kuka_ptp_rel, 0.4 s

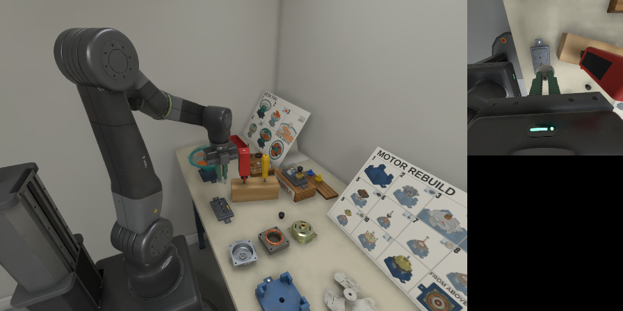R joints -43 10 108 0 62 131, 341 171 151, 0 0 -100, 100 3 0, 11. Torso joints 426. Base. Camera 146 -472 649, 30 80 -52, 93 -37 -2

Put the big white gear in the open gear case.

PTP_REL {A1 -2.37, A2 5.72, A3 6.87, A4 -0.01, A5 -12.59, A6 2.38}
GRIP(0.0)
